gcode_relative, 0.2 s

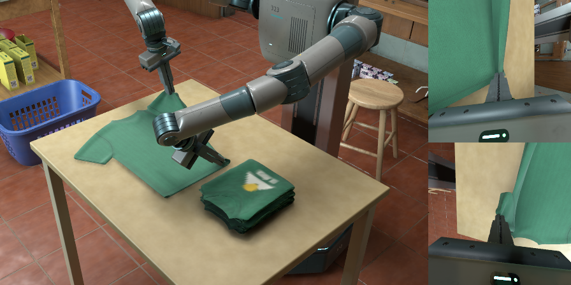R 492 -215 111, -22 3 -97, 97 -12 -22, 2. L 597 92 26, -69 9 -72, -71 9 70, 2. Base. Camera 1535 886 936, -62 -54 -57, -66 75 1

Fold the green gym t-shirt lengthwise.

T1 G91 G1 X11.4 Y-1.7 Z-5.1 A0.4 B3.1 C0.0 S0.0
T2 G91 G1 X0.0 Y0.0 Z0.0 A0.0 B0.0 C0.0 S0.1
